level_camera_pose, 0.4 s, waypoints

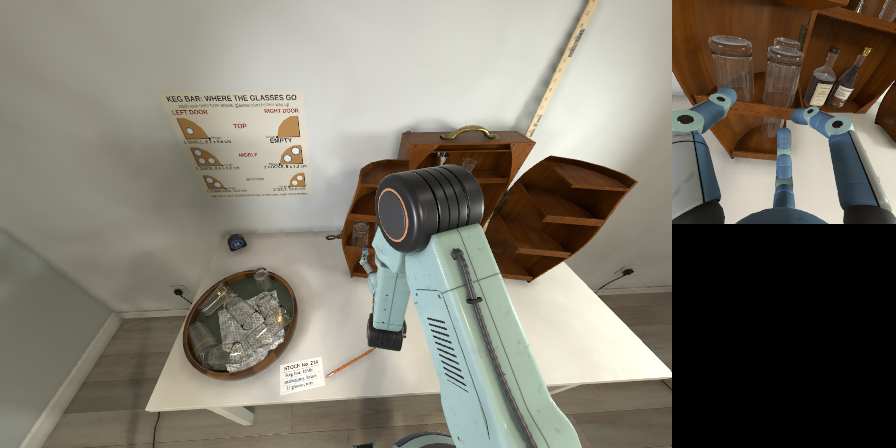R 154 578 455, 17 18 97, 92 33 -22, 51, tips 0 -66 147, 15 9 147, -14 9 147. Base. Head -3 43. Camera 784, 0 68 73, 100 0 0
R539644364517518597592533478051t500500500i500500500m500500500 B500500500 E500500

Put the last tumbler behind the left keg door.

R520653357537538585569551448051t500499500m499500500
